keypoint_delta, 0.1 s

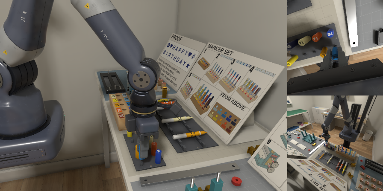R 4 385 488, -1 100 0, 29 0 -96, 17. Base. Camera 441, 1 41 91, 100 -2 0

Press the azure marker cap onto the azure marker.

R499463519505499485496499517 B500500500
